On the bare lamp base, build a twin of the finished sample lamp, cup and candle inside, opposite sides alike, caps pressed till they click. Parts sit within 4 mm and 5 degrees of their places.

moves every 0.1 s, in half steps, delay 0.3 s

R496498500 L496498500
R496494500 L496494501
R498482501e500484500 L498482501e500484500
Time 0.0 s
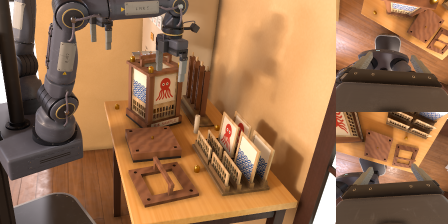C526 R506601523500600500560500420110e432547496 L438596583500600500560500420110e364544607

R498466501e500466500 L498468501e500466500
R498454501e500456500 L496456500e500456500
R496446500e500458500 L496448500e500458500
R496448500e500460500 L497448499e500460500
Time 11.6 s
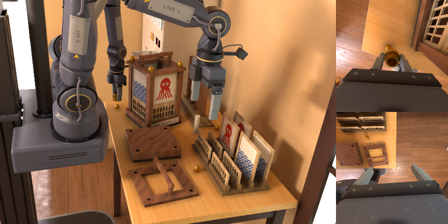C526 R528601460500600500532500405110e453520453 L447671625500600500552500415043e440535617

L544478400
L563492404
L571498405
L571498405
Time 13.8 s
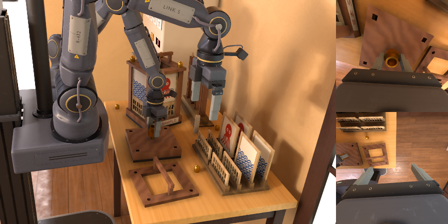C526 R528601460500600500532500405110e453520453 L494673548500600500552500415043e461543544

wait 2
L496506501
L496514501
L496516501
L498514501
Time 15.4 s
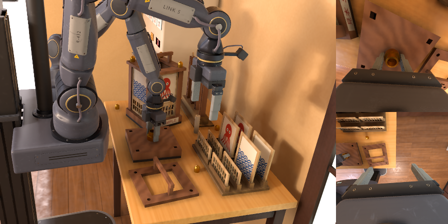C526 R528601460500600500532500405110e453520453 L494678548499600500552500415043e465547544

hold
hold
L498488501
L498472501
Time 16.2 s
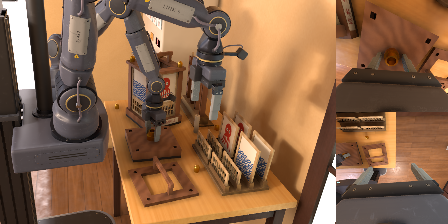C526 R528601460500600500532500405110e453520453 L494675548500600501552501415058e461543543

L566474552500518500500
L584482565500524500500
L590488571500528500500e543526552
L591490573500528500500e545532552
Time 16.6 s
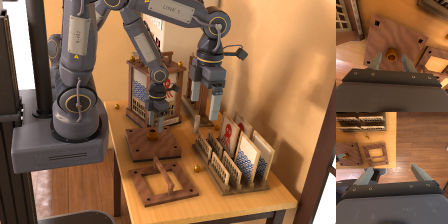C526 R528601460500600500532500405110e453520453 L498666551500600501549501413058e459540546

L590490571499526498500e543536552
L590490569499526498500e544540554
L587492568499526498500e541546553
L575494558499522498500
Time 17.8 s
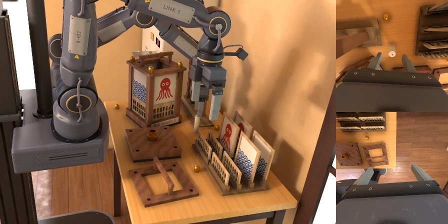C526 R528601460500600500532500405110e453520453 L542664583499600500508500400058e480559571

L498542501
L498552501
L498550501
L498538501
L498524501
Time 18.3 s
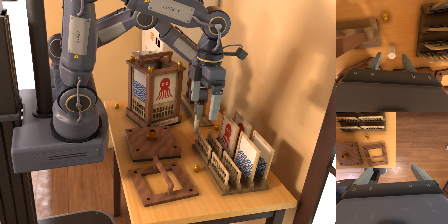C526 R528601460500600500532500405110e453520453 L542669583500600500507500400058e481561571

L498512501
L498502501
hold
hold
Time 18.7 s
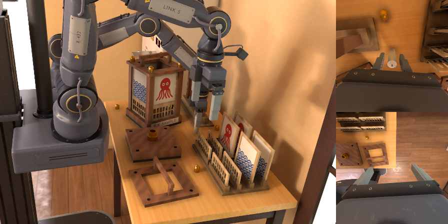C526 R528601460500600500532500405110e453520453 L542678583500600501507500400042e484568572

L498498501500500500460
L498498501500500500460
L498498501499500498460
hold
L496498501500500500465
hold
L498496501
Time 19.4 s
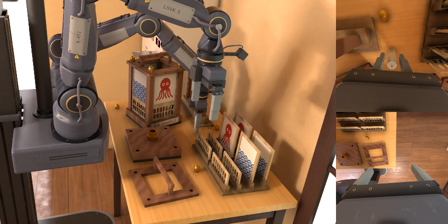C526 R528601460500600500532500405110e453520453 L542678583501600500507500400028e484567572

L495482498
L484466491500502500500
L457458469500510500500
L430460449500516500500
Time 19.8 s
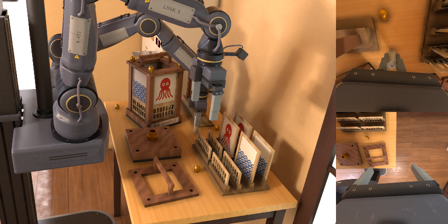C526 R528601460500600500532500405110e453520453 L542678583501600500507500400020e484567572

L415462438500518500500
L411464437500518500500e452434462
L411464437499518503500e449438461
L412464437499518503500e447444466
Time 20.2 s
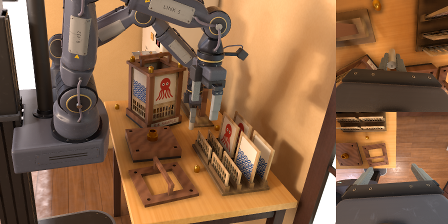C526 R528601460500600500532500405110e453520453 L531670575501600500498500400020e475552566

L410464435500518500500e442446470
L413464438500516500500e441452473
L422466446501516502500
L437476457501514502500
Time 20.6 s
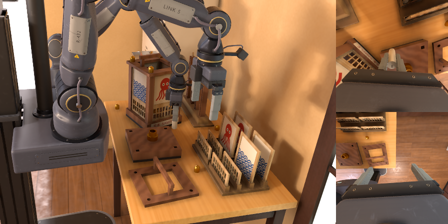C526 R528601460500600500532500405110e453520453 L514663562501600500486500401020e466541560

L457492471498508501500
L475506484498504501500
L489508493
hold
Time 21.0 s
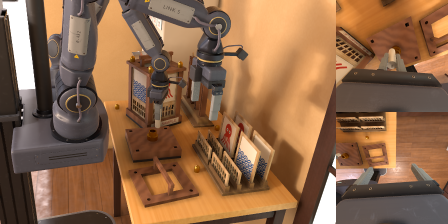C526 R528601460500600500532500405110e453520453 L497656551501600500474501403020e454532555

hold
hold
L498508501501500497500
L498516501
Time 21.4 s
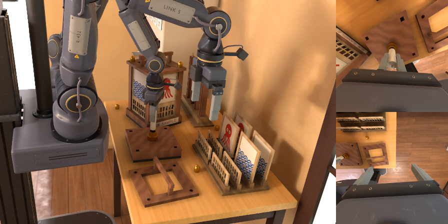C526 R528601460500600500532500405110e453520453 L494657548500600500473500404020e453532554

L498520501
L499520503
L496520501
L496520501
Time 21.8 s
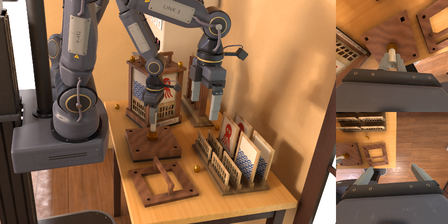C526 R528601460500600500532500405110e453520453 L494660548501600500473501404020e455533553

L498512501
hold
hold
L498504501499500498524
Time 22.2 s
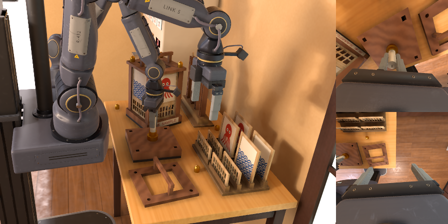C526 R528601460500600500532500405110e453520453 L494664548501600500473501404020e457536553

hold
hold
hold
hold
hold
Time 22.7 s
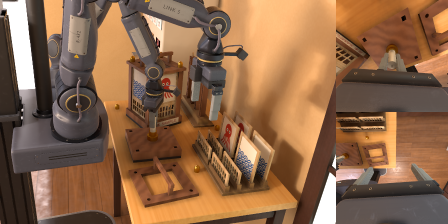C526 R528601460500600500532500405110e453520453 L494664548502600500473501404024e458536553

L498488501
L498472501
L498458501
L496450501
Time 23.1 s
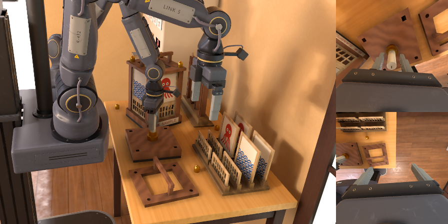C526 R528601460500600500532500405110e453520453 L494664548502600500473501404044e458536553

L501446504500502500500
L512444508500506500500
L533446520500514500500
L565452538500526500500
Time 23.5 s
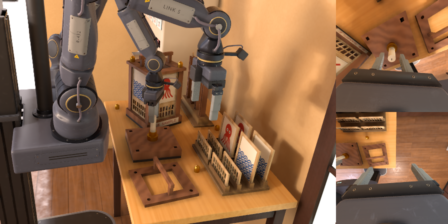C526 R528601460500600500532500405110e453520453 L494653549502600500472501404044e450530555

L585454552501536502500e528512541
L592454558501538502500e534516541
L586454560500538500500e533518543
L583452567500540500500
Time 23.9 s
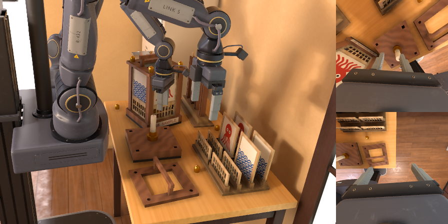C526 R528601460500600500532500405110e453520453 L508642556501600500455500411044e451529563

L578452573500540500500
L574452579502540499500
L566452584501540497500
L559452589499540498500
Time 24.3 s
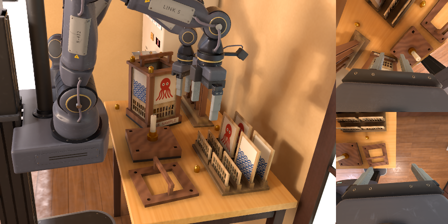C526 R528601460500600500532500405110e453520453 L524633568500600500433500425044e457532570

L551454592500538500500
L548452595502538499500
L542456591502536499500
L534462581500532500500
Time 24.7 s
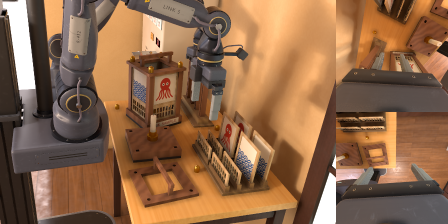C526 R528601460500600500532500405110e453520453 L541622589500600500412500452044e465540584

L524478564500524500500
L514500537502514499500
L506510517501506497500
L500506504499502498500
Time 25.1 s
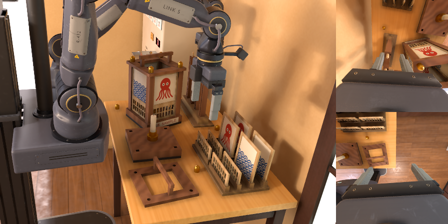C526 R528601460500600500532500405110e453520453 L548614605500600500404500472044e470547591

hold
hold
hold
hold
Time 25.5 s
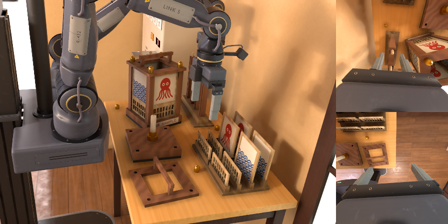C526 R528601460500600500532500405110e453520453 L550616608500600500403500477044e472551593

hold
L497498499
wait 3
L497516499
L497534499500498500500
L497546499
L496552501500498500500
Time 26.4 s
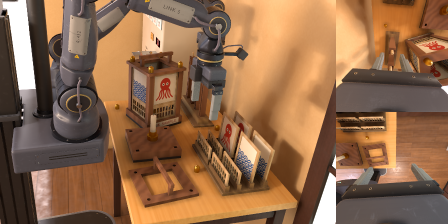C526 R528601460500600500532500405110e453520453 L550616608501600500403501477044e472551593

L496552501
L498548501
L497542499
L497538499
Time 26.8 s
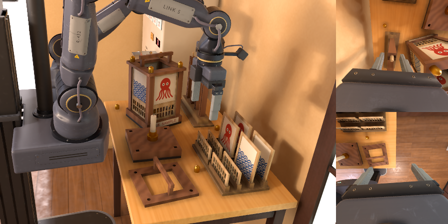C526 R528601460500600500532500405110e453520453 L550627608500600500403500475044e473553594

L498528501
L496518501
L496510501
hold
